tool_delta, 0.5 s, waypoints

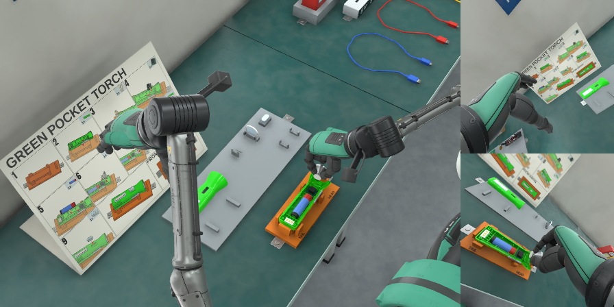R 199 1074 798, -3 100 6, -82 -5 57, 2, tips 14 33 124, 17 56 125, 6 45 65, -10 42 58, -22 41 53. L -131 783 606, 0 100 0, 75 0 -66, 96, tips 15 12 123, 21 -106 124, 4 -106 125, -12 -107 122, -28 -104 102. Camera 1157, 0 79 62, 100 -1 0

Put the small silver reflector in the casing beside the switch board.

R500500503501499500498t501503500i500498499m500499503r500499502l500500501 L500500500
